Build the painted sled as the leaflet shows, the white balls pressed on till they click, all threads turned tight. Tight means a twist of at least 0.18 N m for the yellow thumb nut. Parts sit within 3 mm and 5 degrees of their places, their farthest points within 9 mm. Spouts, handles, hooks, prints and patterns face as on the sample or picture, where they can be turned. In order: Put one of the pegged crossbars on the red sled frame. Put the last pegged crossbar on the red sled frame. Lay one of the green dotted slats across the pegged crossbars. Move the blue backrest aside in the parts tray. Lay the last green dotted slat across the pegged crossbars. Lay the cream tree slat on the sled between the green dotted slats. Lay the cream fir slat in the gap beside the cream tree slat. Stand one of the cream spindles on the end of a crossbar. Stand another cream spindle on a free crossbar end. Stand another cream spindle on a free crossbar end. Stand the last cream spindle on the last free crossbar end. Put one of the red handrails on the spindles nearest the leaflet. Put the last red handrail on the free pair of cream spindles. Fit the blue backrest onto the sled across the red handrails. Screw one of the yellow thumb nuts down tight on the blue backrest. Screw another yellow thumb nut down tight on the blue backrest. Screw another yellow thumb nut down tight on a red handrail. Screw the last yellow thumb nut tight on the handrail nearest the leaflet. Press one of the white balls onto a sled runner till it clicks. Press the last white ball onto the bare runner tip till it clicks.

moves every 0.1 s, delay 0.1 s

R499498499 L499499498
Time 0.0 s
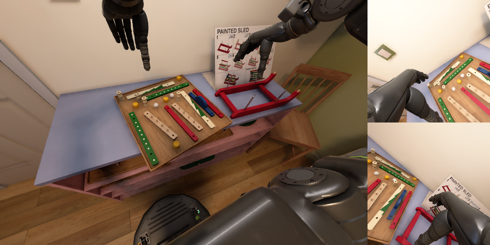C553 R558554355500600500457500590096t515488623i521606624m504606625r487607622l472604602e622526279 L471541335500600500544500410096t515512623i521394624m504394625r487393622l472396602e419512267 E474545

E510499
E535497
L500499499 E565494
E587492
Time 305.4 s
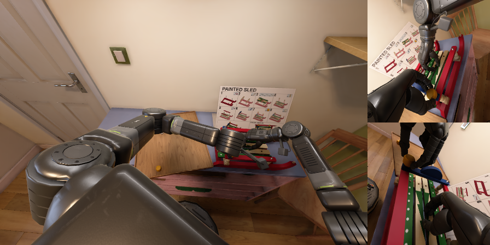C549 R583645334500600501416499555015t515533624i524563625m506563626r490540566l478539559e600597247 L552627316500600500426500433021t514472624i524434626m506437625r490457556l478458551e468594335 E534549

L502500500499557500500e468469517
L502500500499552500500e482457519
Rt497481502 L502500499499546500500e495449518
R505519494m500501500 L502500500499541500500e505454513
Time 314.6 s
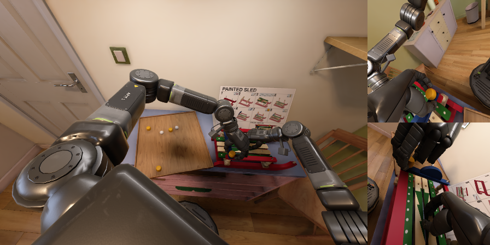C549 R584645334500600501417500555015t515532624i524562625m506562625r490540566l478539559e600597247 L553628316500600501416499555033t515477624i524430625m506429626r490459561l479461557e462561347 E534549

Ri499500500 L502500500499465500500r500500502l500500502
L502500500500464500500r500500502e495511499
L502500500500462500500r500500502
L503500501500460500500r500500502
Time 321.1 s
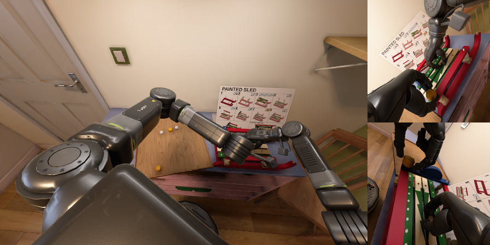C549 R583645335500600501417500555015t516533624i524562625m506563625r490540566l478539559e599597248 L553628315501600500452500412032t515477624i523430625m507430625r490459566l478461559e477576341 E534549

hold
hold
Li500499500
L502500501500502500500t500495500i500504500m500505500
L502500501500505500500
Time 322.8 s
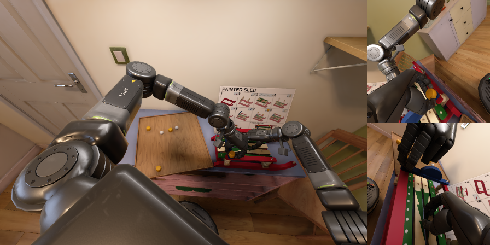C549 R583645334500600501417500555015t516532625i524562625m506563625r490540566l478539559e600597248 L553628316500600500407500538021t515471624i524435625m506436625r490459561l479460555e460556347 E534549

L501499499499532500500t501486496i498508498m500509497r500500497l500499498e507534496
L501499500499537500500t500487496i499507498m500507497l500499498
Rt497485502 L501500500500545500500t501488497i499506498r499499498l500499498
R504518494 L501500500500552500500t501487497i499507498m500508497r499499498l500499498
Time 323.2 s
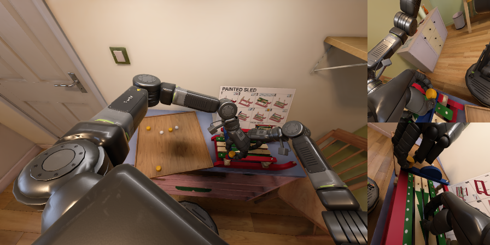C549 R584645334500600501417500555015t516532625i524562625m506563625r490540566l478539559e600597247 L553628316500600500437500577021t515471624i524435625m506436625r490459558l479459553e464565346 E534549

L501500500500556500500t501489497i499506498
L500500500500558500500t501488496r500499499e552498485
Rt497484502 L500500500501560500500t501488497m500507498r500498499
L500499500501553501500
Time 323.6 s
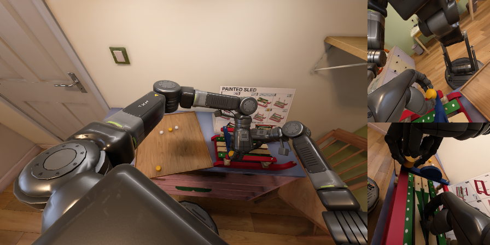C549 R583645334500600501417500555014t516533624i524562625m506563625r490540566l478539559e600597247 L553628315501600500512500599022t515472624i523435625m506436625r490458556l478458551e482568341 E534549

Rt497483502 L500499501500531501500
R502517495 L500499501
Rt497482502
Rt497482502
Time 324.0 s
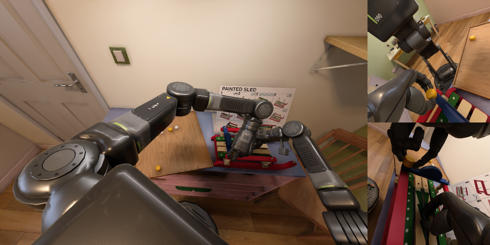C549 R583645334500600501417500555014t515533624i524562625m506563625r490540566l478539559e600597247 L553628315500600500548500588022t515472624i523435625m506436625r490457556l478458551e494567336 E534549

hold
L500500501500499500500t500494499i500502500m500503499
R503517495 L500500501500497500500t500501500i500499500m500499500
L500500501500491500500i500499500
L500500501500484500500t500502500i500498500m500498500e488498507
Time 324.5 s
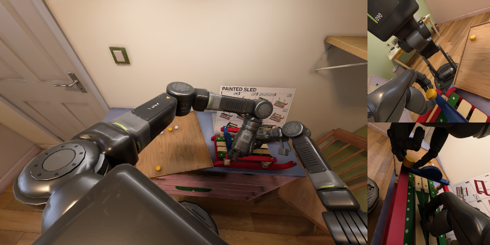C549 R583645334500600501416499555015t515532623i524562625m506562625r490540566l478539559e600597247 L553628315500600500547500588023t515473624i524434625m506436626r490457556l478458551e493567336 E534549

L500500501500470500500t501502500i500498500m500498500
Rt498483503 L500500501500454500500t501503500i500497500m500497500
L500501500500444500500e449503518
L501500500500441500500t500502500i499500500
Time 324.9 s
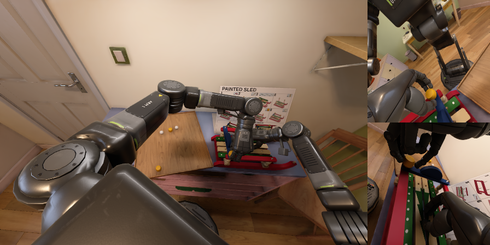C549 R583645334500600501416499555015t515532623i524562625m506562625r490540566l478539559e600597247 L553628315500600500507500600028t515475624i524432625m506433626r490457556l478458551e483568341 E534549

Rm501500501 L501499500500444500500i500501500m500498500r500501501l500500501
L502499500499449499500i500500501m500498500r500502504l501502503e462486509
Rt498484503 L502499500499454499500i500499500r500501504
Rt498485503i499501500m500501500 L502499499499460499500i500499500r500501503l500501502e480477505
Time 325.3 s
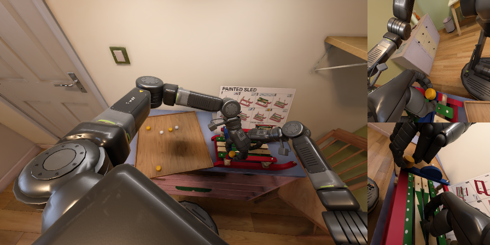C549 R584645334500600501416500555016t515531624i524562625m507562625r490540566l478539559e600597247 L553628315499600501434499575031t515477624i523431625m506430626r490458557l478459552e465565346 E534549

L501500499500463500500r500500502l500500502e487490502
Rm499501500 L501500499500465500500i500499500r500500502l500500502
L501500500500464500500r500500502e493510499
L502500501500463500500r500500502l500500502
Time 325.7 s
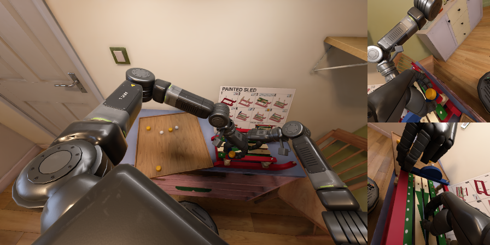C549 R584645334500600501417500555016t515532624i523563625m507563625r490540566l478539559e600597247 L553628315500600500405500530032t515477624i523430625m506430626r490459561l478460555e459561347 E534549

L503500501500461500500r500500502
Rt498485502 L503500501500456500500r500500502l500500502
L503500501500448500500r500500502
L503500500500443500500r500500502e538524490
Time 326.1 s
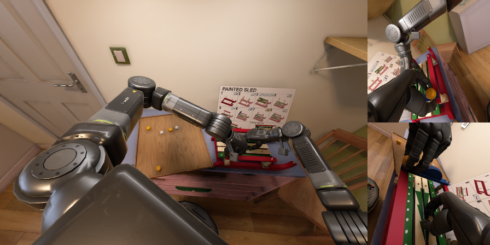C549 R584645334500600501416500555016t515532624i523563625m506563625r490540566l478539559e600597247 L553628315500600500403500474033t515477624i523430625m506430626r490459563l478460557e460569346 E534549

R504518495 L503499500500442500500l501500501
L502499500501456500500r500501501
L502500500501478501500r500501501
Ll500501501
